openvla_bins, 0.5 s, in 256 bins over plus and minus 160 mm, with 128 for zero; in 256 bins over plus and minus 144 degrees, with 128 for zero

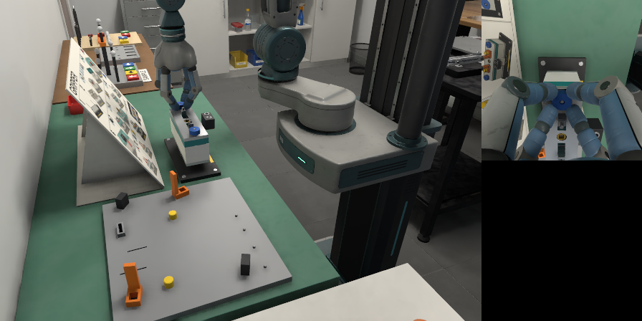R -161 -156 977, 1 85 53, 91 21 -35, 23, tips 0 -21 158, 22 0 158, 0 21 158, -20 0 158. Base. Camera 1359, -1 -85 -53

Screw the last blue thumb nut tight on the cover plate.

128 128 128 128 176 158 6 128 141 120 107 128 115 128 107 115 148 128 115 128 128 128
